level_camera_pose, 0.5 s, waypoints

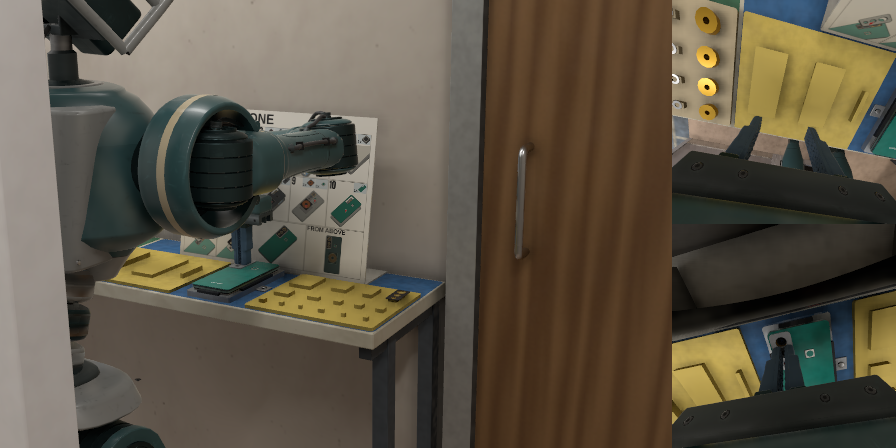R -179 491 1664, 0 100 0, 87 0 -49, 5. L -408 442 1685, 0 100 0, 87 0 -49, 60. Base. Camera 527, 0 25 97, 100 1 0
R455623666500600500587500451005 L398611671500600500587500451060 B500500500

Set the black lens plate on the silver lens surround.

R466620660500600500587500451033 L398610671500600500587500451060
